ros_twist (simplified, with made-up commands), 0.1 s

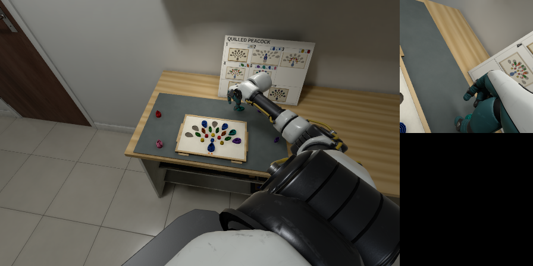R 442 -598 69, 0 1 -100, 96 -27 0, 19, tips 15 23 124, 15 71 126, 6 43 74, -10 40 66, -22 39 59. Base. Head -40 52. Camera 55 -55 700, 45 -40 -80, -65 -76 1

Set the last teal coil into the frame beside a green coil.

twist: {linear: {x: -0.025, y: -0.119, z: -0.016}, angular: {x: 0.00, y: 0.02, z: -1.10}}
gripper: {position: 0.019}
thumb: {thumb_x: 0.000, thumb_y: 0.000, thumb_z: 0.000}
index: {index_x: 0.000, index_y: 0.000, index_z: 0.000}
middle: {middle_x: 0.000, middle_y: 0.000, middle_z: 0.000}
ring: {ring_x: 0.000, ring_y: 0.000, ring_z: 0.000}
little: {little_x: 0.000, little_y: 0.000, little_z: 0.000}
cmd_vel: {linear: {x: 0.000, y: 0.000}, angular: {z: 0.00}}
head: {pan: 0.00, tilt: 0.00}
